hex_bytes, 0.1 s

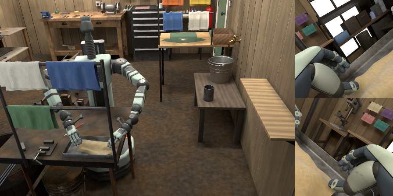R -447 943 1225, 46 83 -32, 15 -43 -89, 30, tips 12 18 105, 18 61 106, 3 61 106, -11 61 102. L -255 950 1195, -50 82 -27, 32 46 83, 29, tips 12 -19 104, 18 -61 105, 4 -61 105, -10 -61 102. Base. Camera 1724, -2 47 88, 100 4 0

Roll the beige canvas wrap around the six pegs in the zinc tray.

80180A7F5800800800A1080080080080080080080080080080080080080C7FF7F97EE7DA7EC9DA8008008008007F48007FF7F48018007F4801800800800
